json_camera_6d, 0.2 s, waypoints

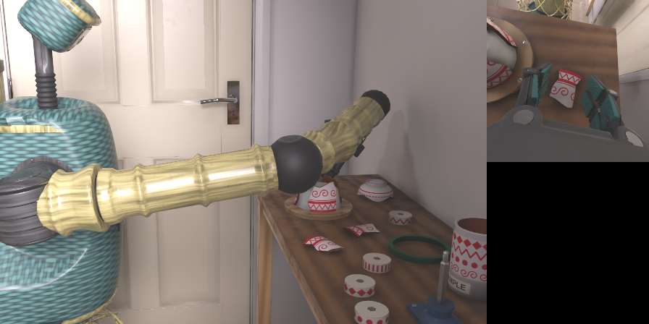R 217 31 1508, -57 78 24, 6 -25 97, 65. Camera 459, 0 -97 -25
{"arm": {"position": [0.217, 0.031, 1.508], "rotation": [-0.817, -0.569, -0.094, 0.062, -0.248, 0.967], "gripper": 0.065}}

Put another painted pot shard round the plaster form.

{"arm": {"position": [0.219, 0.045, 1.512], "rotation": [-0.817, -0.570, -0.091, 0.066, -0.248, 0.967], "gripper": 0.065}}
